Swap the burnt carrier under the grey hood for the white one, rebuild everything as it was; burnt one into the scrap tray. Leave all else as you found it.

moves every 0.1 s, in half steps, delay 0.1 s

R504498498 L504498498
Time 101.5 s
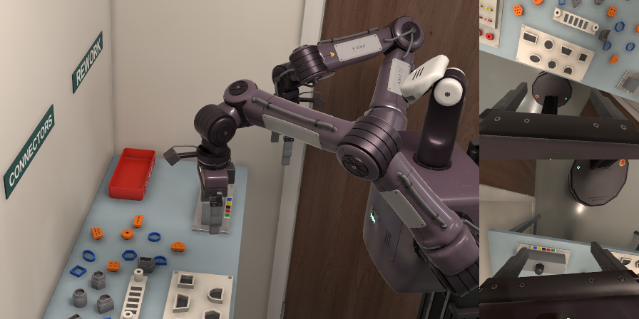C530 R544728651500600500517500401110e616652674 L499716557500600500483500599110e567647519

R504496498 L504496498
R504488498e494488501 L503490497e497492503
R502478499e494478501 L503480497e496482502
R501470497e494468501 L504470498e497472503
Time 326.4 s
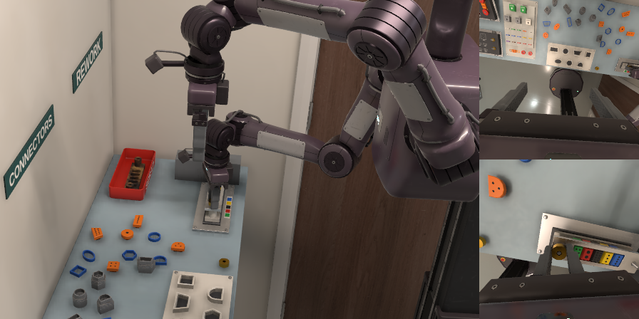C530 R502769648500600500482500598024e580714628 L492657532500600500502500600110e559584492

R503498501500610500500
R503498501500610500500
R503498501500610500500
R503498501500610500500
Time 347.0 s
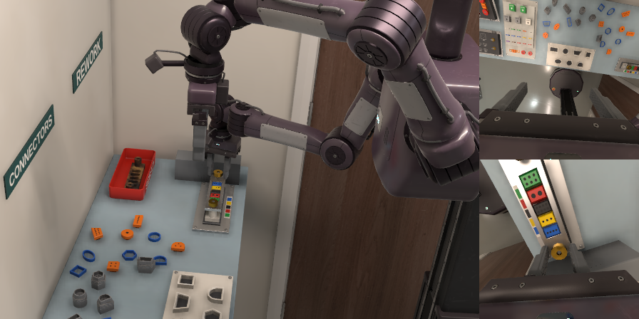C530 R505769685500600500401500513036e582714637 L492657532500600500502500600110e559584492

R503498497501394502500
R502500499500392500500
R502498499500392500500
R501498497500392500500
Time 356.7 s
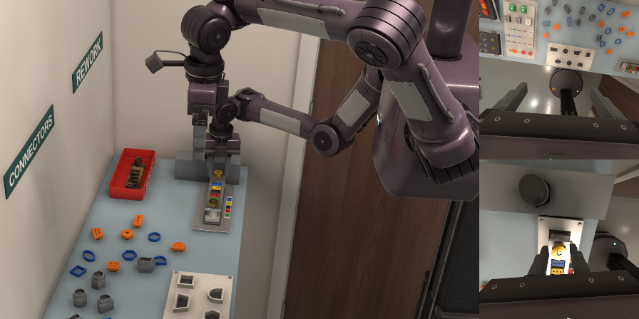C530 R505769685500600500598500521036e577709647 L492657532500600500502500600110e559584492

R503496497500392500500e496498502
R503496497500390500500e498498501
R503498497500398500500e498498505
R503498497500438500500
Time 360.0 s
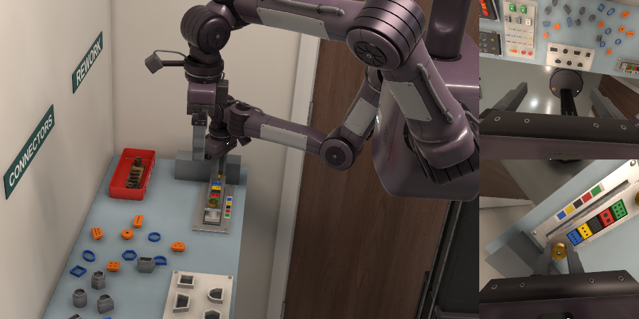C530 R505769685500600500435500424024e582714637 L492657532500600500502500600110e559584492

R504498498500608500500
R504498498500610500500e468488507
R504498498500608500500
R504498498500608500500
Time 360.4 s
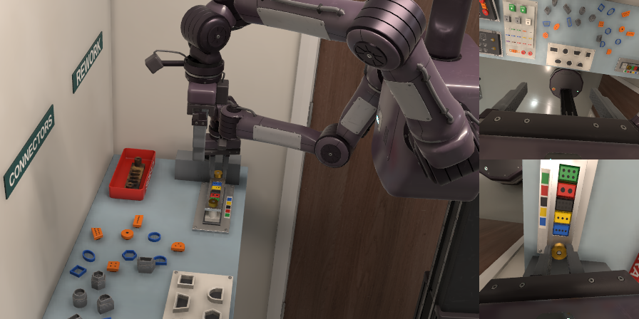C530 R505769685500600500400500497024e578712638 L492657532500600500502500600110e559584492

R504498498500608500500
R504498498500608500500
R504498498500610500500e474488496
R504498498500610500500e486492497
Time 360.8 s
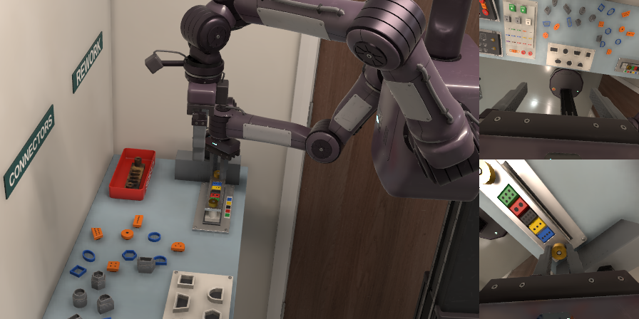C530 R505769685500600500431500572024e572710639 L492657532500600500502500600110e559584492

R504498498500608500500e488494498
R502498499500608500500e491496499
R502496499500600500512e496498500
R502496499500562500500
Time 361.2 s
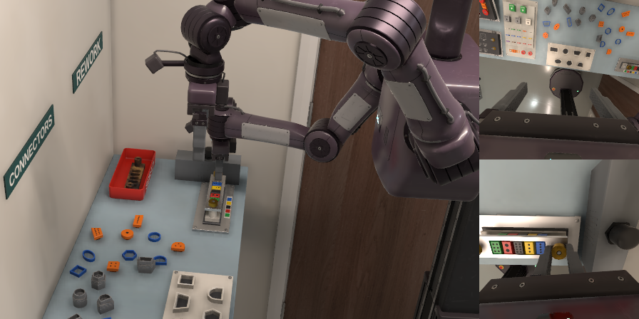C530 R505769685500600500507500600024e571709638 L492657532500600500502500600110e559584492

R502496499500522500500
hold
hold
hold
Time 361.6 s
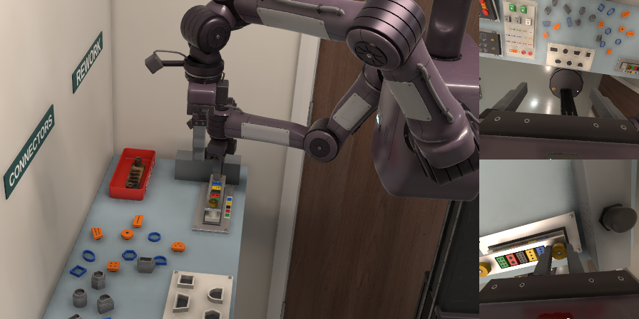C530 R505769685500600500525500597024e571709638 L492657532500600500502500600110e559584492

hold
hold
R503498497500492500500
R503498497500454500500
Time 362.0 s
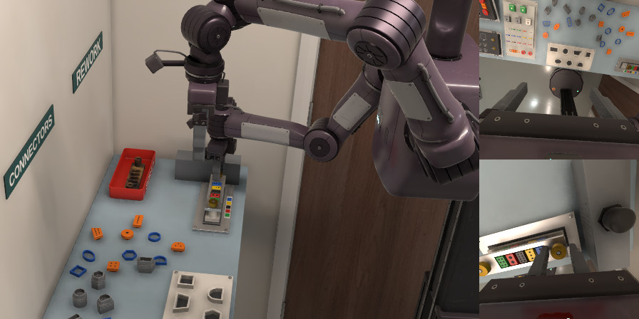C530 R505769685500600500524500597036e570709638 L492657532500600500502500600110e559584492

R504498498500412500500
R504498498500394500500
R502498499501392502500
R502498499499392503500
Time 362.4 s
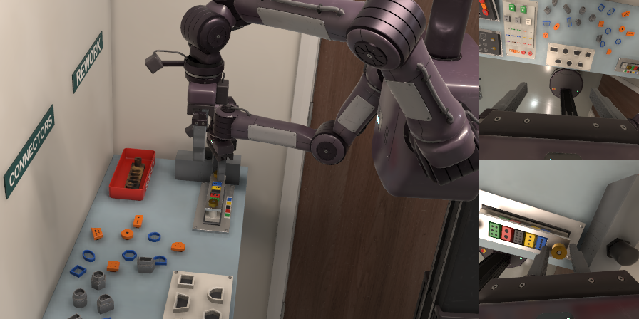C530 R505769685501600500459500591036e575711639 L492657532500600500502500600110e559584492

R503498497498392501500
R501498497500392500500
R502498499500392500500
R504498498500392500500
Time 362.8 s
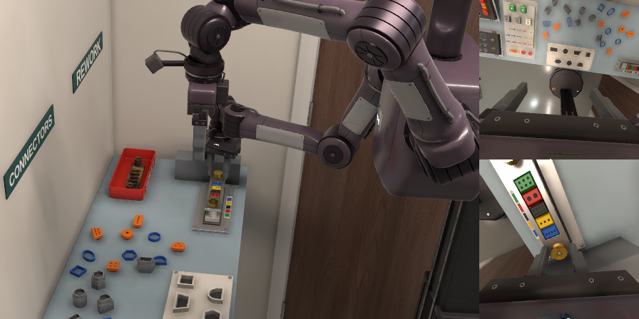C530 R505769685500600500405500531036e580713638 L492657532500600500502500600110e559584492

R504498498501392502500
R502498499501392502500
R502498499500392500500
R501498497500392500500
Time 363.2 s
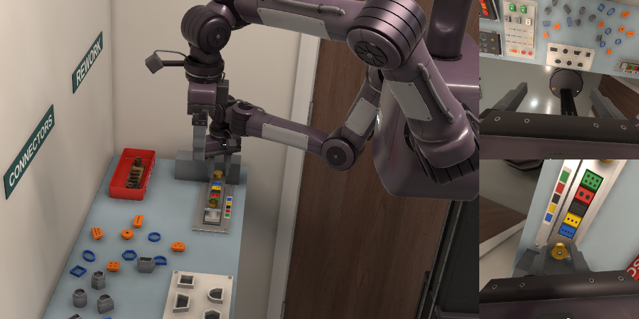C530 R505769685500600500413500450036e583714637 L492657532500600500502500600110e559584492

R501498497500392500500
R504498498500392500500
R504498498500392500500
R502498499500392500500
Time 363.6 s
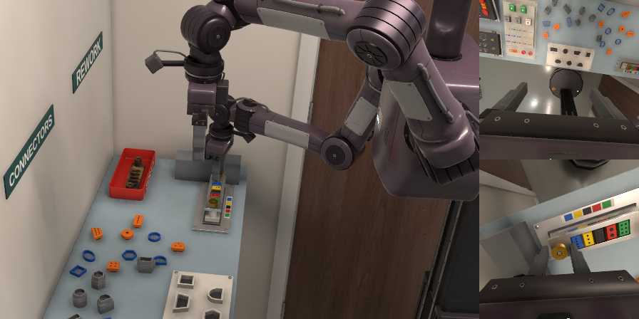C530 R505769685500600500489500401036e583714638 L492657532500600500502500600110e559584492

R501498497500390500500
R501496497500390500500
R502496499500392500500
R502498499500392500500
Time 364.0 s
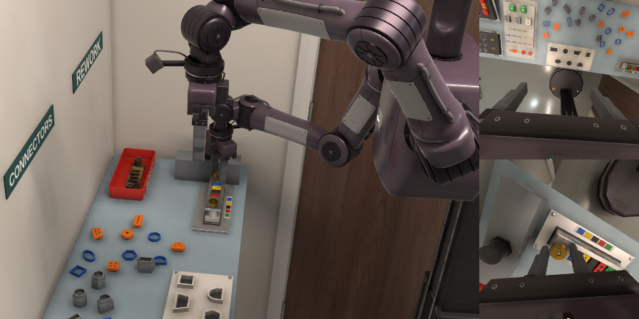C530 R505769685500600500559500419036e581713639 L492657532500600500502500600110e559584492

R504498498500392500500
R502496499500392500500
R501498497500392500500
R503498497500392500500
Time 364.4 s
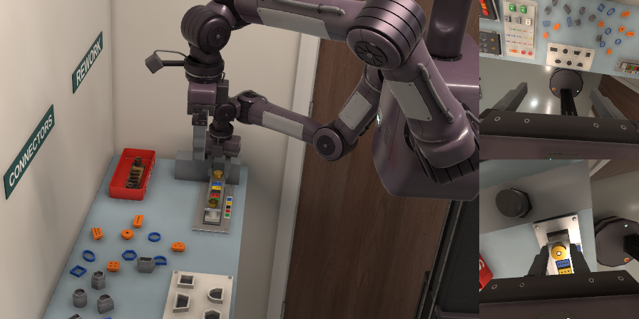C530 R505769685500600500599500490036e578711643 L492657532500600500502500600110e559584492

R503498497498392501500e485486526
R502498499498392501500e490492513
R501496497500392500500e495498504
R503496497500392500500e498498501
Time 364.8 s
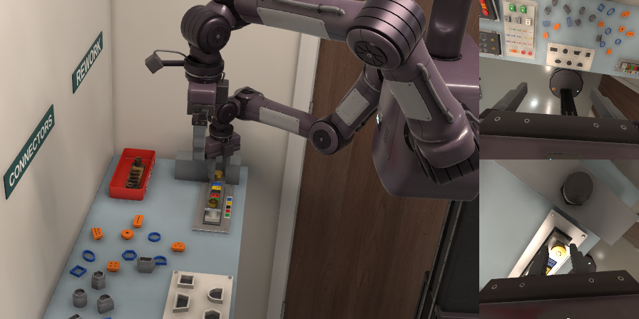C530 R505769685500600500574500567036e576709648 L492657532500600500502500600110e559584492

R503496497500398500500e498496505
R503496497500438500500
R502498499500480500500
R502498499
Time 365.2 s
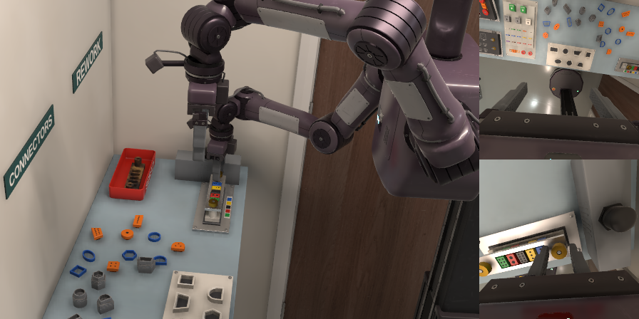C530 R505769685500600500524500597036e576709648 L492657532500600500502500600110e559584492

R504496498501500502464
hold
hold
hold
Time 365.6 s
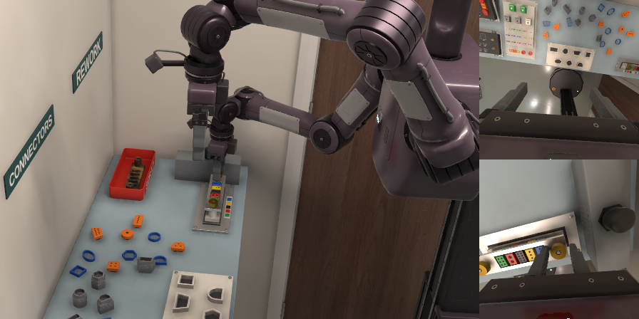C530 R505769685500600500524500597036e577709648 L492657532500600500502500600110e559584492

R501498497
R502498499
hold
hold
R502498499500548500500
